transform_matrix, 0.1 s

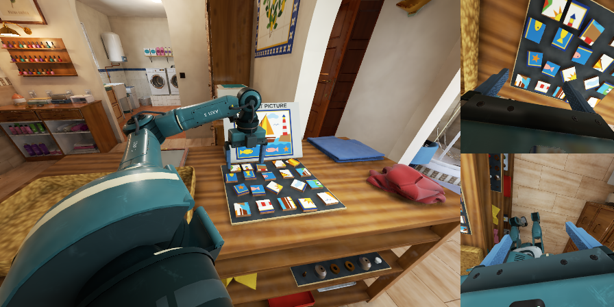R 357 -214 398, 0 0 -100, 0 -100 0, 110. L 368 424 147, 0 -1 -100, 95 -30 0, 110. Base. Head 57 30. Camera 78 76 441, 47 73 -50, 84 -55 0
right matrix: 1.000 0.000 0.000 0.357 0.000 -1.000 0.000 -0.214 0.000 0.000 -1.000 0.398; gripper: 0.110
left matrix: 0.301 0.954 0.003 0.368 0.954 -0.301 -0.005 0.424 -0.004 0.005 -1.000 0.147; gripper: 0.110
base: 0.000 0.000 0.000
head: 0.994 0.523

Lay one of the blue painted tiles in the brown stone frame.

left matrix: 0.233 0.972 0.001 0.364 0.972 -0.233 0.007 0.430 0.007 -0.001 -1.000 0.144
